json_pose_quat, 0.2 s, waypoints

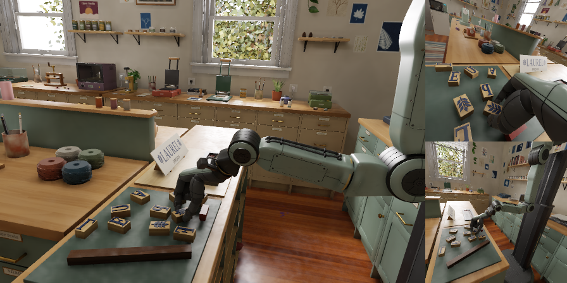R 534 -19 891, 22 24 -95, 74 -67 0, 12, tips 19 35 148, 20 79 150, 8 54 76, -14 51 67. Base. Camera 331 595 1305, 20 -93 -31, -97 -22 4
{"arm": {"position": [0.534, -0.019, 0.891], "rotation": [0.067, -0.902, -0.398, -0.152], "gripper": 0.012, "thumb": [0.019, 0.035, 0.148], "index": [0.020, 0.079, 0.150], "middle": [0.008, 0.054, 0.076], "ring": [-0.014, 0.051, 0.067]}, "base": [0.000, 0.000, 0.000]}

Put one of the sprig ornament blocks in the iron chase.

{"arm": {"position": [0.534, -0.019, 0.890], "rotation": [0.066, -0.903, -0.396, -0.153], "gripper": 0.021, "thumb": [0.019, 0.027, 0.149], "index": [0.020, 0.086, 0.150], "middle": [0.008, 0.054, 0.078], "ring": [-0.014, 0.051, 0.069]}, "base": [0.000, 0.000, 0.001]}
